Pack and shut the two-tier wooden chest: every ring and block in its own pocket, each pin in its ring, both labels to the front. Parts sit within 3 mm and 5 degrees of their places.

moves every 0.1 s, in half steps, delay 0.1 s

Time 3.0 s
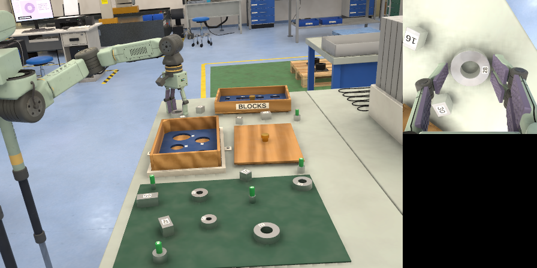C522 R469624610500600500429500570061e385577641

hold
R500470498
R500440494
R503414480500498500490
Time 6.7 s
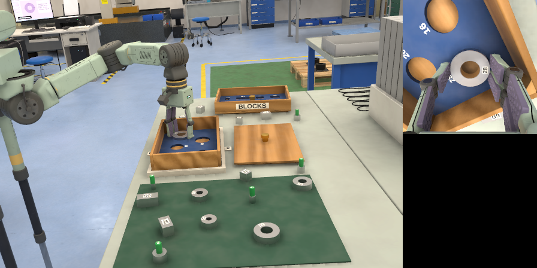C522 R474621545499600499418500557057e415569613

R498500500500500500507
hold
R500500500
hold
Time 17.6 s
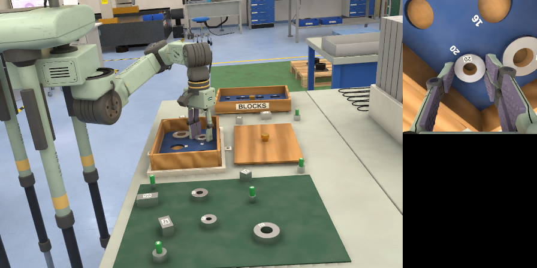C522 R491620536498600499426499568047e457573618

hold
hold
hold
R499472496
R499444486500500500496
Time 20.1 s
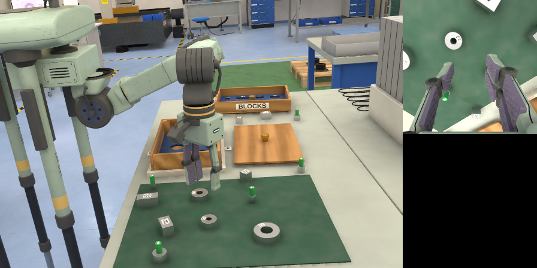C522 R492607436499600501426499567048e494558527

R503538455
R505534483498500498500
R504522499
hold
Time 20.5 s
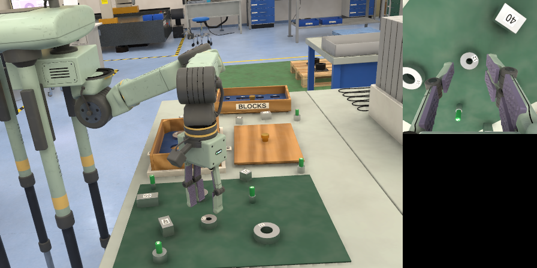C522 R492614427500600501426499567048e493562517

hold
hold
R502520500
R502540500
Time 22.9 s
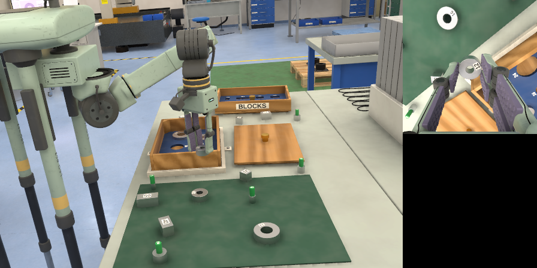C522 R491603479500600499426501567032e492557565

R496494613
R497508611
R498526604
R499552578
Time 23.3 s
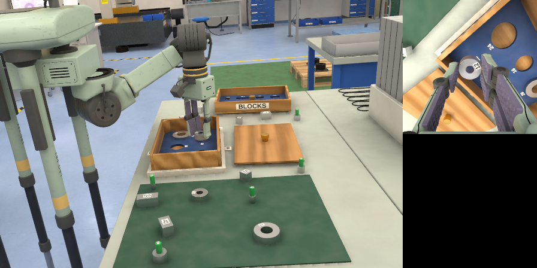C522 R490603502500600499426501567032e484562588

R500572551
R499568527
R500544508
R498520500
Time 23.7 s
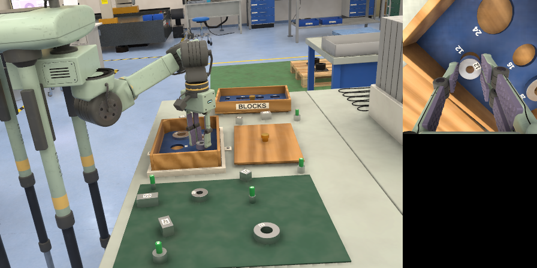C522 R490616512500600500426500567032e479571600

R500506500
R500500500
hold
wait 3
R500502500498500500500
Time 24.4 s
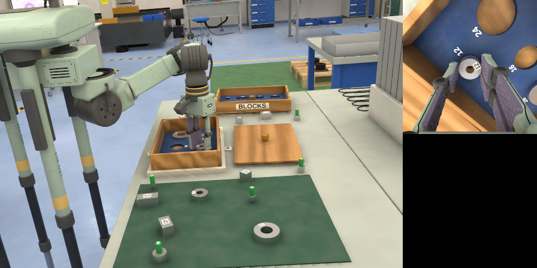C522 R490618512500600500426500567032e479572600

R500504500
R500506500
R500506500
R500508500
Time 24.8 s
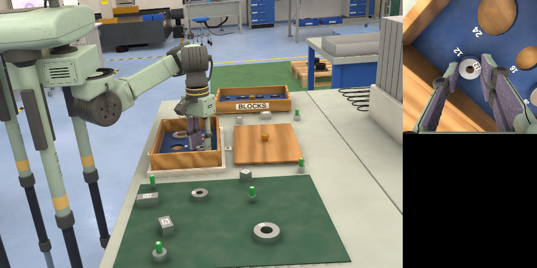C522 R490619512500600499426500567032e478573601

R500510500
hold
R500502500
hold
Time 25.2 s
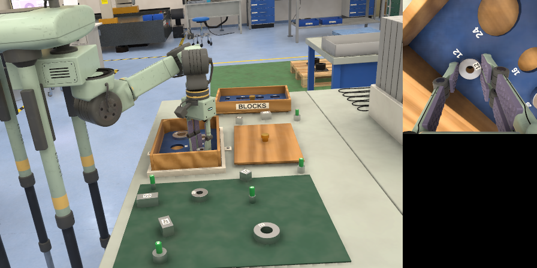C522 R490620512500600499426500567032e479574601

hold
R500500500500500500510
R500500500500500500508
hold
hold
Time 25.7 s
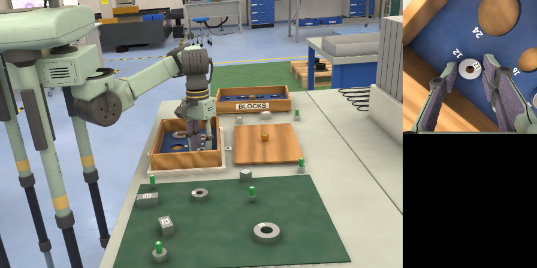C522 R490620512500600499426500567041e479574601

hold
hold
R500472500
R501442496
R506426476
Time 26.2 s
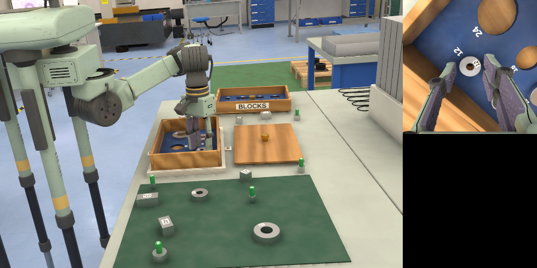C522 R490617512500600499426500567041e478573601

R513430455500500500525
R522454428
R529482409
R531500398
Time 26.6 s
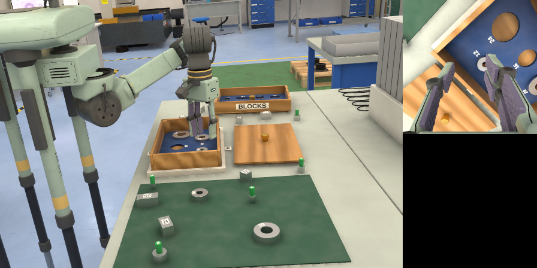C522 R494604500500600499426500567049e483565591

R531504400
R533504398
R531504400
R531504400
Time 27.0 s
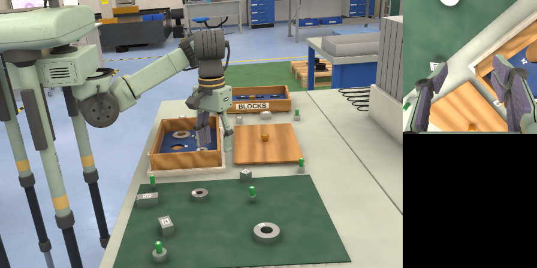C522 R501605479499600500426500567066e492561570

R531504400500500498500
R533504400
R533506400
R533506398
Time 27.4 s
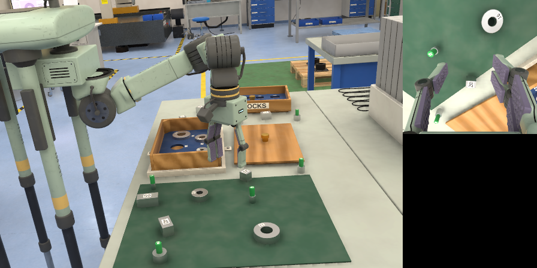C522 R507605457499600500426499567066e496560549

R531504400
R532504402
R533506400
R533506400
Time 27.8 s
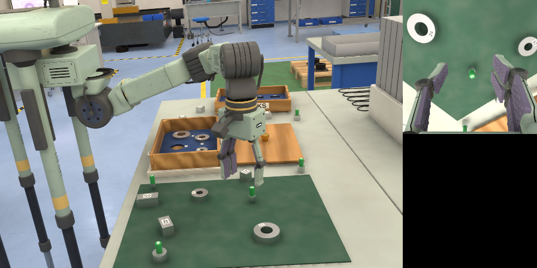C522 R514606436499600500426499567066e496562526

R532508404
R528520415
R523534432
R515540462
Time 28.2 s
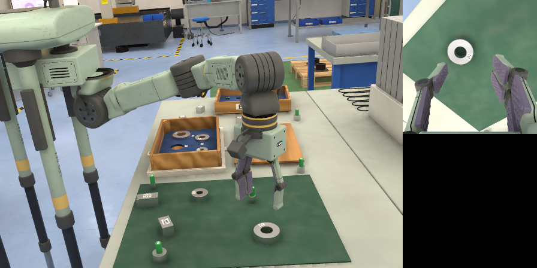C522 R520609417499600500426499567066e488566501

R508534488
R502520500500500498500
hold
hold
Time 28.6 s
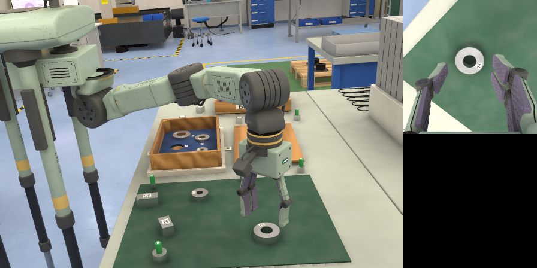C522 R521614414500600500426500567066e486570496

hold
hold
hold
R502520502
R502540502
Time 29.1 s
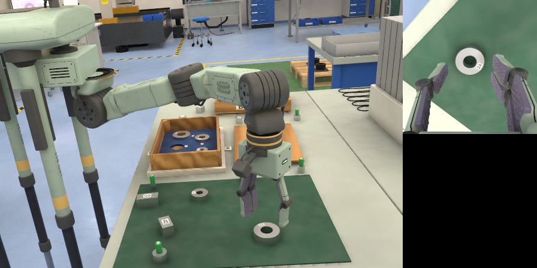C522 R521615414500600500426500567066e487570496

R502542502
R500532500500500500478
R500518500
hold
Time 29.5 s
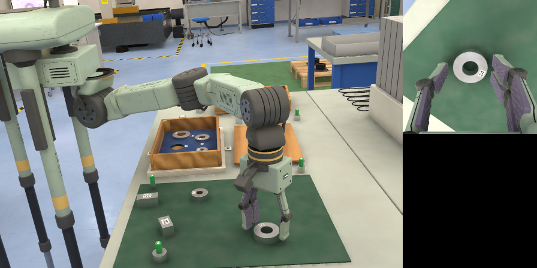C522 R521623414500600500426500567062e489573498

hold
R500500500
hold
hold
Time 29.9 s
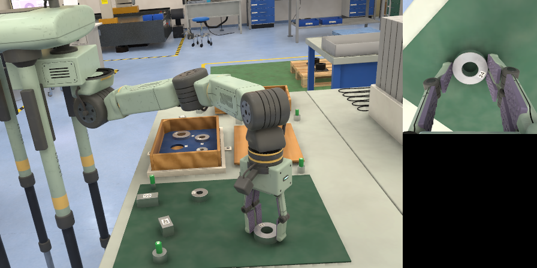C522 R521623414500600500426500567051e489574498

R497472505500500500490
R494442511
R482422532
R470426553
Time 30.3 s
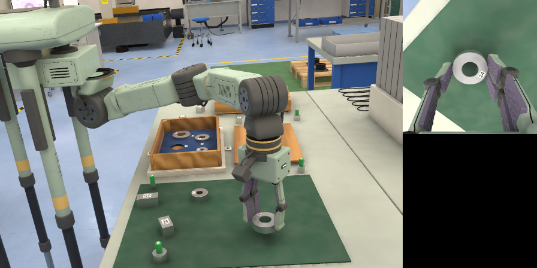C522 R520615416500600500426500567050e488571498

R460446575
R454470587
R451484593
R447490594
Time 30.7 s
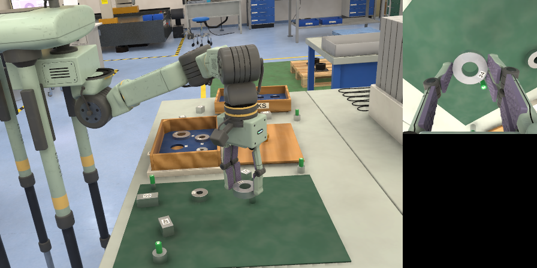C522 R511606432501600499426501567050e494563517

R448492596
R446492596
R447492594
R447494594
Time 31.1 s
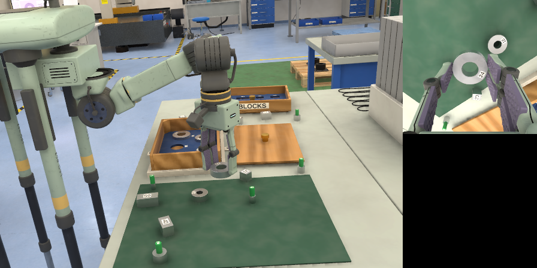C522 R500604452501600499426501567050e496559539

R447492594
R448492596
R448492596500500502500
R447494594
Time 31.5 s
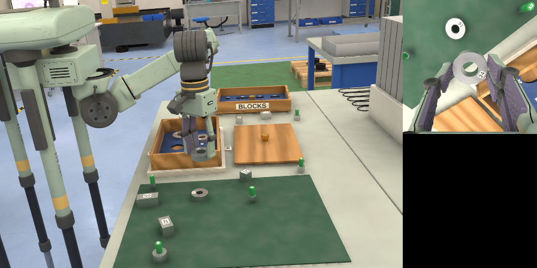C522 R489603472501600499426501567050e494558559

R447494594
R448496596
R449510594
R454530587
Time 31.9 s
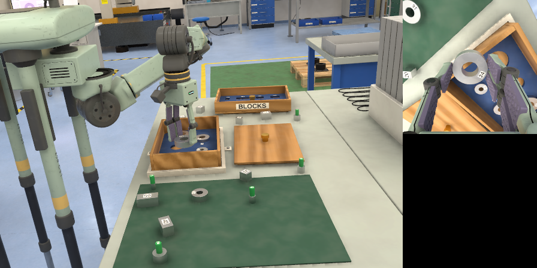C522 R478602492501600499426501567050e488559579

R466554564
R478570541
R489560516
R495542505
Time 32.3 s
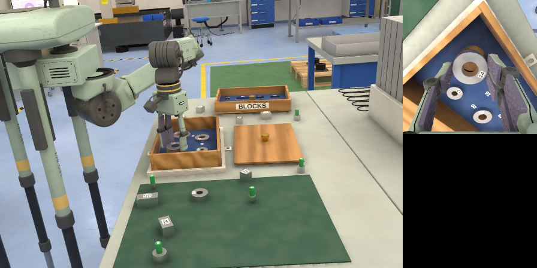C522 R472614504500600500426500567050e483567593

R498520500
hold
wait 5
R500500500
R500502500502500500500
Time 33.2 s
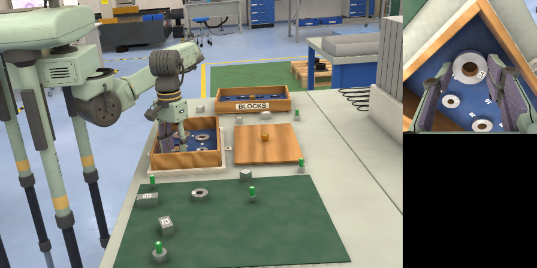C522 R472618504500600500426500567050e483569594

R500504500
R500506500
R500508500
R500510500
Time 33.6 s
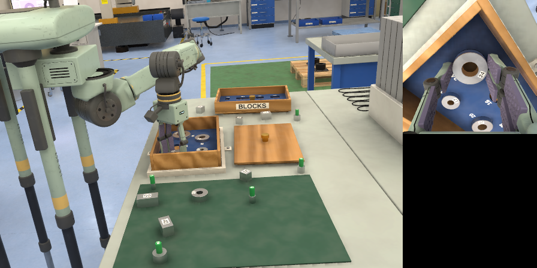C522 R472619504500600500426500567050e483569593

R500506500
hold
hold
R500500500500500500510
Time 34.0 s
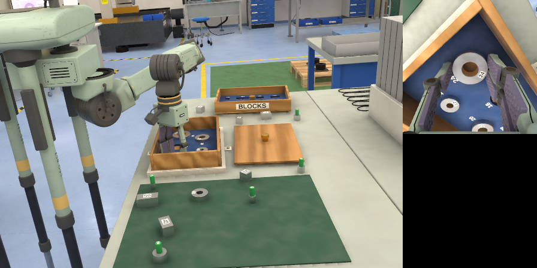C522 R472621504500600500426500567050e483570593

R500500500500500500507
hold
hold
hold
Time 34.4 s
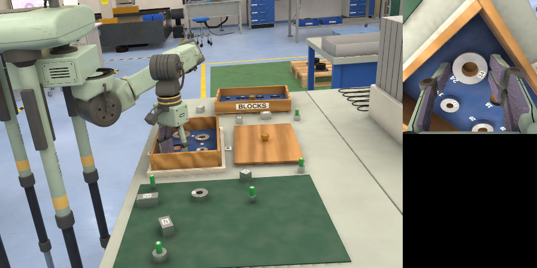C522 R472621504500600500426500567058e483570593

hold
R500472500
R497444496
R492424481
R484422462500500500468
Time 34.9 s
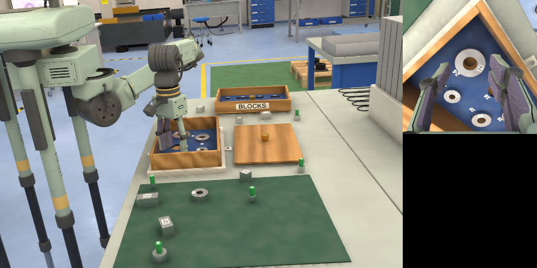C522 R471613504500600500426500567058e483567593

R475448436
R467480415
R465506407e542484394
R465518407e545504389
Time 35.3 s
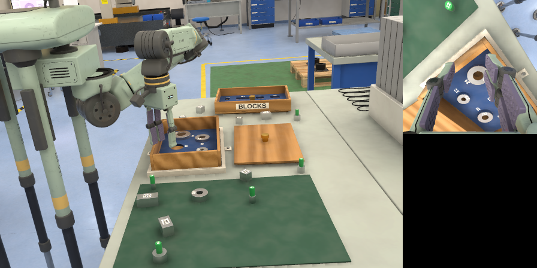C522 R466604489500600501426500567041e486556579

R466524411e543520389
R471522424e530520406
R479524447
R491524475
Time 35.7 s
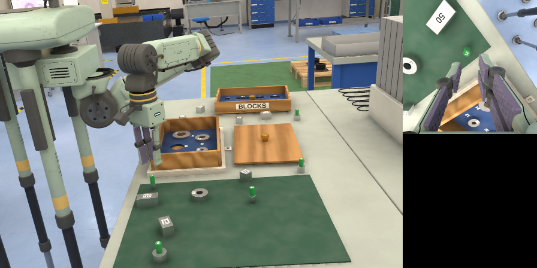C522 R459608472500600501426499567026e495559555

R496516493
hold
R500502500
hold
hold
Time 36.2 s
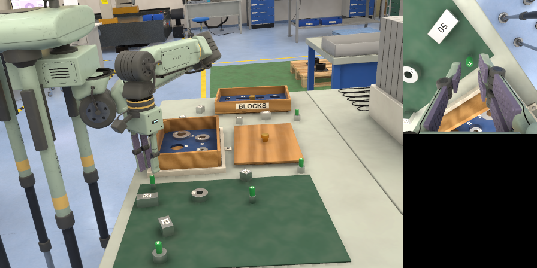C522 R458611470500600500426500567026e496560552

hold
R500520500
R500538500
R500540500
R500528500498500500482
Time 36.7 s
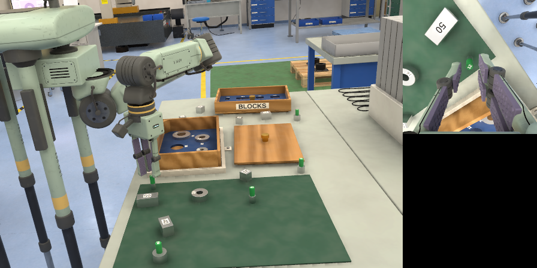C522 R458615470500600500426500567026e496561552

R500514500
R500508500500500500500
hold
R500500500
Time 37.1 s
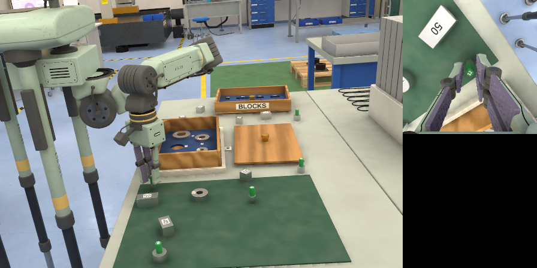C522 R458619470500600500426500567015e497563552

hold
hold
R500500500500500500497
hold
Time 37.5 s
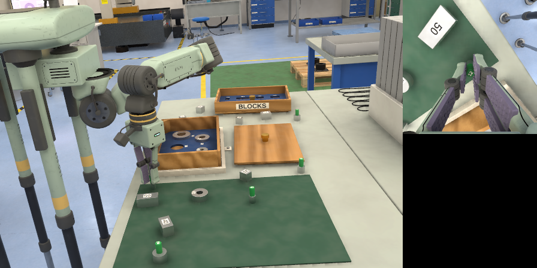C522 R458619470500600500426500567009e497563552

hold
R503474504
R508446509
R519426523
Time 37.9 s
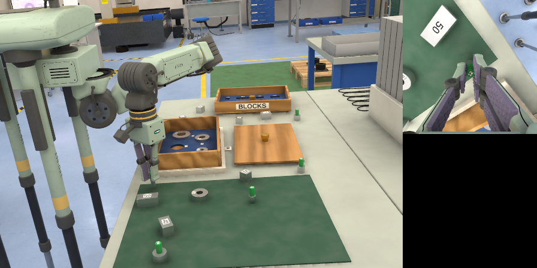C522 R459616471500600500426500567009e497562552

R530424539
R544440559
R555460573
R561474580
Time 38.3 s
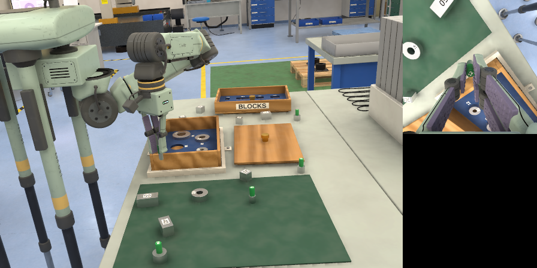C522 R466602480500600499426500567009e494560562

R563482579e473516589
R563486581e461504591
R561490582e450492587
R561506580e447498584
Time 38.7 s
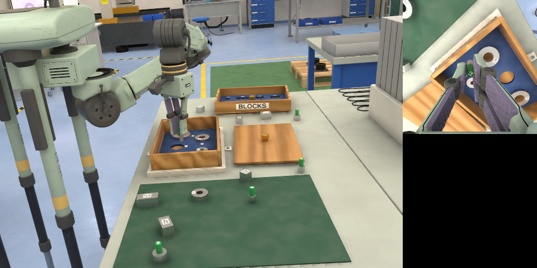C522 R479598497500600499426500567009e488563581

R555526573e459516569
R543550553e462512556
R524566530e473508538
R511558514e488512521
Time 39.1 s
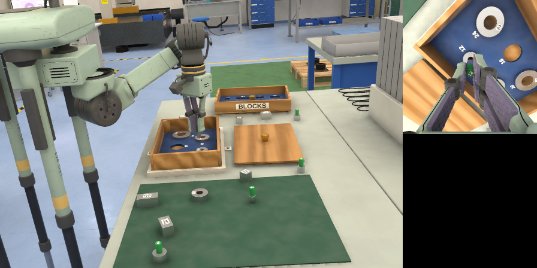C522 R490605511500600500426500567009e479565597

R503538505e498514509
R500520502
hold
R500500498
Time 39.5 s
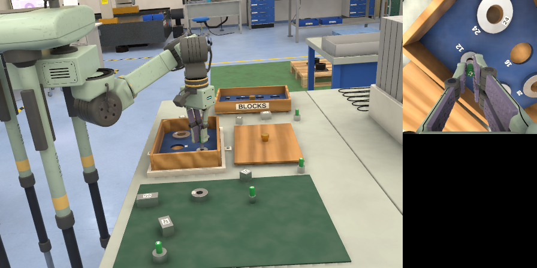C522 R490612512500600500426500567009e477567600

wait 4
R500502500
R500504500500500502500
R500506500
R500508500
